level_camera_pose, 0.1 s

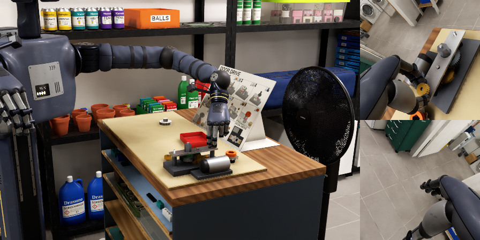R -374 284 910, 0 100 0, 82 0 -58, 96, tips 15 -12 123, 21 106 124, 4 106 125, -13 107 122, -28 104 102. L 114 496 1373, 0 100 2, 13 -2 99, 18, tips 14 -29 124, 24 -62 125, 6 -62 125, -10 -41 57, -22 -41 52. Base. Camera 590, 0 29 96, 100 0 0
R407571477500600500582500442096t500500500i500500500m500500500r500500500l500500500 L529624593500600502513498599018t500500500i500500500m500500500r500500500l500500500 B500500500

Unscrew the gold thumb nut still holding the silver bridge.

L529624593501600501479499598003t502488497i499507498m500506498r500499499l500500499
